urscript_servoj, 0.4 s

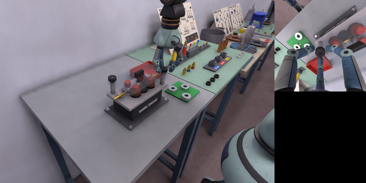R joints 1 7 121 0 45 -26, 382 -10 165, 0 0 -100, 91 42 0, 36, tips 0 -26 147, 23 13 146, -23 13 147. Torso joints 292. Base. Camera 68 484 467, 54 -60 -59, -73 -68 3
servoj([0.0252, 0.1297, 2.1038, 0.0009, 0.7850, -0.4584])
rq_move(191)
set_thumb([0.000, -0.026, 0.147])
set_index([0.023, 0.013, 0.146])
set_middle([-0.023, 0.013, 0.147])
set_torso([0.292])
set_base([0.000, 0.000, 0.0000])

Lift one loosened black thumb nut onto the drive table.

servoj([0.0265, 0.1294, 2.1043, 0.0027, 0.7841, 0.2809])
set_middle([-0.022, 0.012, 0.147])
